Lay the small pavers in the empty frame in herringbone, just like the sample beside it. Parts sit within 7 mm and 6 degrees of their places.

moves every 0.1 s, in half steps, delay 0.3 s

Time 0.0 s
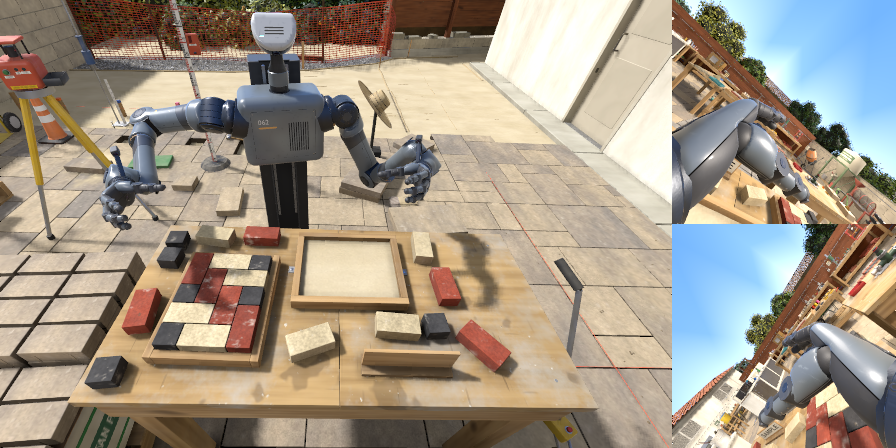C542 R389612391595487471470491405096t517487622i529606624m506607625r482607621e333623515 L541607413409495458458529586096t517513622i529394624m506393625r482393621e544672518

hold
R500496500 L500496500
R500486500e500486500 L500486500e500486500
R500472500e500470500 L500472500e498470502
R500460500e500458500 L500460502e500458502
R500450502e500454500 L500450502e502456498
R500446502e500454500 L500446500e505454497
R502450500e500454500 L500450500e505454497
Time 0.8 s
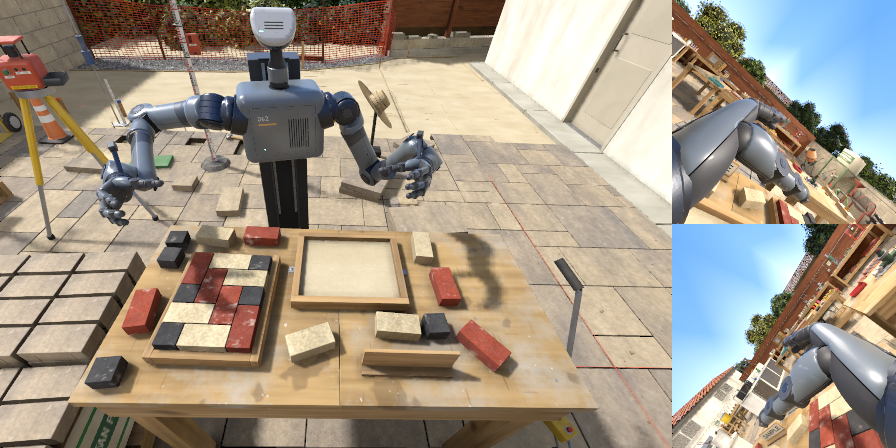C542 R389607391595487471470491405096t517487622i529606624m506607625r482607621e333620515 L541602412409495458458529586096t517513622i529394624m506393625r482393621e544669518

R500456500e500458500 L500456500e500458500
R500460500e500458500 L500460500e500458500
R500460500e500460500 L500460500e500458500
R500458500e500458500 L500458500e500458500
R500456500e500458500 L500456500e500458500
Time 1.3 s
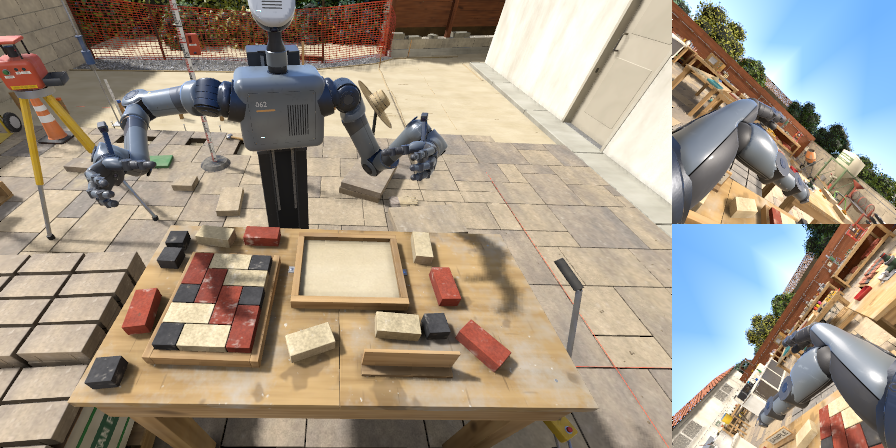C542 R389594391595487471470491405096t517487622i529606624m506607625r482607621e332607515 L541589413409495458458529586096t517513622i529394624m506393625r482393621e545657518

R500458500e500458500 L500458500e500458500
R500458500e500460500 L500460500e500460500
R500462500e500460500 L500462500e498460500
R500470500e502462500 L500468500e493462503
R500482500e502474500 L500482500e493472505
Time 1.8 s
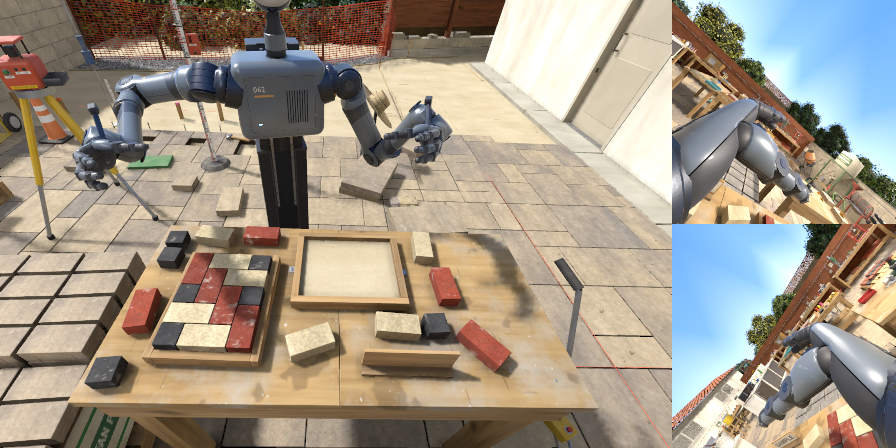C542 R389583391595487471470491405096t517487622i529606624m506607625r482607621e332596515 L541578413409495458458529586096t517513622i529394624m506393625r482393621e545646518

hold
hold
hold
hold
hold
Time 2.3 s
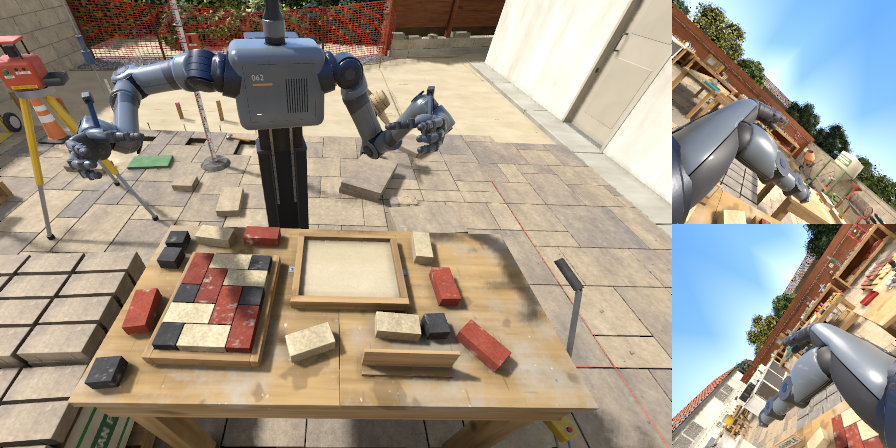C542 R389577391595487471470491405096t517487622i529606624m506607625r482607621e333588515 L541573413409495458458529586096t517513622i529394624m506393625r482393621e544638519

hold
R498500498500502502500
R493502495497504506500
R487504490494508509500
R482508485494512513500e503510496
R479512480493514517500e501506496
R474514476493516521500
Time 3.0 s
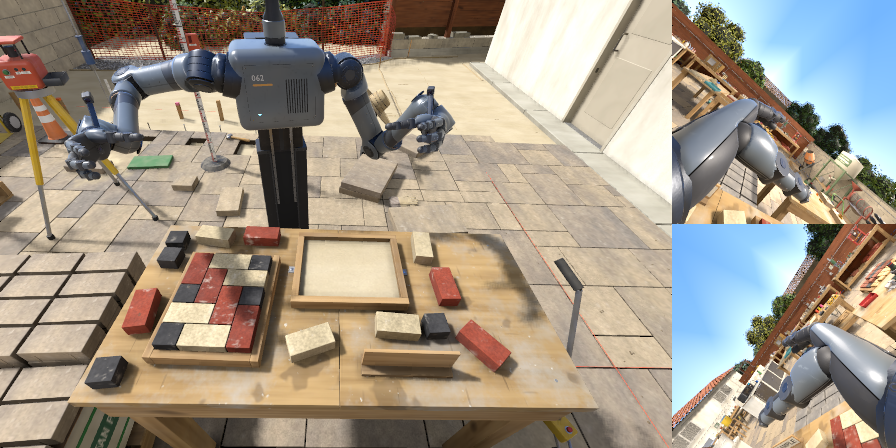C542 R388578390595488470468490406096t517487622i529606624m506607625r482607621e333589515 L541572413409495458458529586096t517513622i529394624m506393625r482393621e544638518

R468516473492518525500
R462520470493522531500e505520493
R461526467492522535500e504520490
R457530467494522538500e506526487
R453536464496522540500e508530487
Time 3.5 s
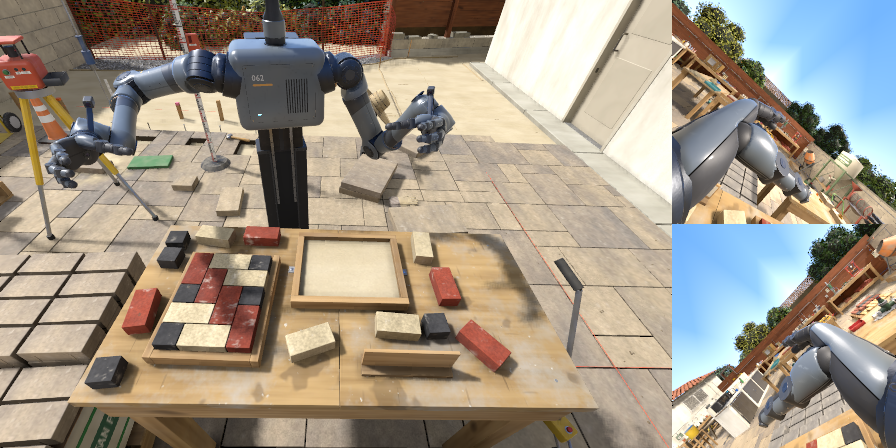C542 R381581384591502458459477412096t517487622i529606624m506607625r482607621e333593513 L541573413409495458458529586096t517513622i529394624m506393625r482393621e544638518

R451540464497522544500e508530485
R451544466501520547500e511534483 L500500500
R450548468504518549500e511534482
R454554470506514554500e512534478
R456560473508510554500e514536476
